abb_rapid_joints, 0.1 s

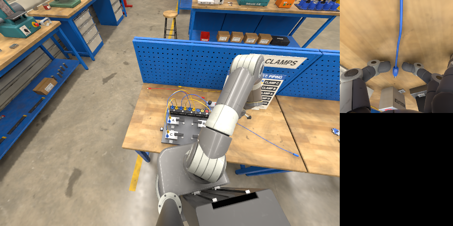R joints 36 61 -28 95 -111 -53 -34, 398 -432 4, 13 16 -98, -65 76 4, 23, tips 0 -24 157, 30 124 157, 0 22 160, -30 124 158. Torso joints 876. Base. Camera 7 144 890, 51 -10 -85, -19 -98 0
MoveAbsJ [36.4,61.0,-28.0,95.4,-110.7,-52.9,-33.9], vmax, fine, tool0;
g_MoveTo 23.3;
Set_thumb [0.0,-24.2,157.1];
Set_index [30.3,124.4,157.2];
Set_middle [0.0,22.4,159.8];
Set_ring [-30.3,123.7,158.0];
Set_torso [876.3];
Set_base [0.0,0.0,0.0];

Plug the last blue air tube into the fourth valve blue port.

MoveAbsJ [36.3,61.2,-28.0,95.3,-110.8,-53.1,-33.7], vmax, fine, tool0;
g_MoveTo 16.3;
Set_thumb [0.0,-20.9,158.0];
Set_index [30.3,124.4,157.1];
Set_middle [0.0,17.7,159.8];
Set_ring [-30.3,125.1,157.3];
